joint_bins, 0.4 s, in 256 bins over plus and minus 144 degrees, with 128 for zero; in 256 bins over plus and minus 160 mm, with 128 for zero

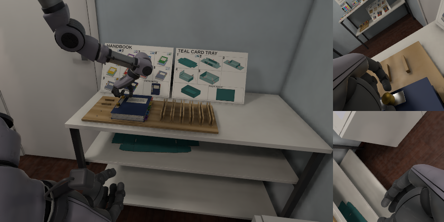R joints -39 19 122 49 -51 96, 274 -206 183, 37 90 -23, 26 -34 -91, 16, tips 15 31 124, 22 62 125, 5 62 125, -12 63 122, -31 63 109. L joints 13 14 55 5 -104 165, 311 449 54, 1 1 -100, 99 -12 1, 13, tips 16 -27 108, 23 -65 110, 5 -44 74, -11 -40 66, -27 -38 59. Torso joints 674. Base. Camera 297 -485 491, 23 85 -48, 97 -23 5

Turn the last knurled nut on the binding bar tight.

128 128 128 128 128 128 43 128 128 128 128 128 128 128 128 128 128 128 128 128 128 128 128 128 128 129 128 129 34 128 127 128 128 129 128 128 128 128 128 128 128 128 128 128 128 128 128 128
